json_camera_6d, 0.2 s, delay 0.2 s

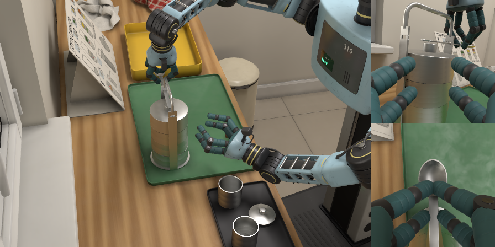R -73 -145 1598, -6 52 85, 98 -12 14, 0, tips 19 -6 130, 19 6 130, -19 12 131, -19 -11 131. L 57 10 1497, -84 -50 22, 53 -64 56, 36, tips 19 26 131, 19 -26 131, -19 -26 131, -19 26 131. Base. Camera 1151, 0 -76 -65
{"right": {"position": [-0.073, -0.145, 1.598], "rotation": [-0.177, -0.843, 0.508, 0.983, -0.121, 0.141], "gripper": 0.000, "thumb": [0.019, -0.006, 0.130], "index": [0.019, 0.006, 0.130], "middle": [-0.019, 0.012, 0.131], "ring": [-0.019, -0.011, 0.131]}, "left": {"position": [0.057, 0.010, 1.497], "rotation": [0.144, -0.586, -0.797, 0.528, -0.636, 0.563], "gripper": 0.036, "thumb": [0.019, 0.026, 0.131], "index": [0.019, -0.026, 0.131], "middle": [-0.019, -0.026, 0.131], "ring": [-0.019, 0.026, 0.131]}, "base": [0.000, 0.000, 0.000]}

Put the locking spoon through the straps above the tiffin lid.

{"right": {"position": [-0.068, -0.128, 1.578], "rotation": [-0.178, -0.841, 0.511, 0.982, -0.120, 0.144], "gripper": 0.000, "thumb": [0.019, -0.001, 0.128], "index": [0.019, -0.003, 0.126], "middle": [-0.019, -0.002, 0.126], "ring": [-0.019, 0.002, 0.125]}, "left": {"position": [0.057, 0.010, 1.497], "rotation": [0.144, -0.586, -0.798, 0.529, -0.636, 0.562], "gripper": 0.036, "thumb": [0.019, 0.026, 0.131], "index": [0.019, -0.026, 0.131], "middle": [-0.019, -0.026, 0.131], "ring": [-0.019, 0.025, 0.131]}, "base": [0.000, 0.000, 0.000]}
